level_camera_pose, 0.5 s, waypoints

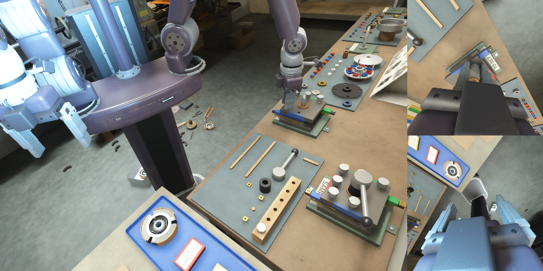R -350 283 339, 0 100 0, -99 0 -12, 94. L 220 511 683, -1 100 1, 0 -1 100, 27. Base. Camera 613, -11 67 74, 99 16 0
R413571335500600500401500488094 L555628421499600501500499600027 B500500500

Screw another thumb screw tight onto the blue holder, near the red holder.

L555627420499600501448499585027
